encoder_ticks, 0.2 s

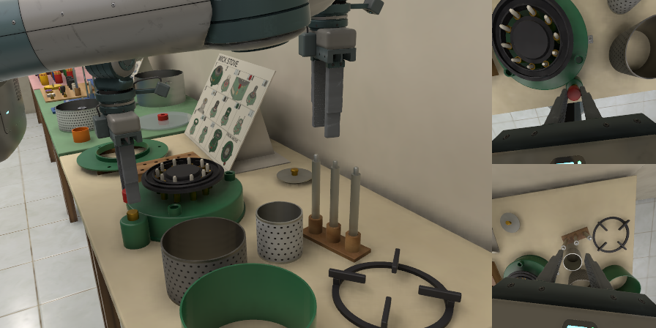R joints 98 33 -90 91 -84 94 -117, 655 -180 1040, 0 0 -100, -9 -100 0, 54. L joints 101 0 -109 133 85 -69 143, 309 -46 910, 0 0 -100, 17 -99 0, 32. Torso joints 708. Base. Camera 321 -879 1274, 24 90 -37, 96 -28 -5
3159,2424,1027,3079,1097,3120,718,54,3200,2043,809,3567,3015,1265,3674,32,708,0,0,2048

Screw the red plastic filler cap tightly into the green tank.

3159,2425,1027,3080,1097,3119,717,54,3195,2042,804,3565,3007,1266,3675,22,708,0,0,2048
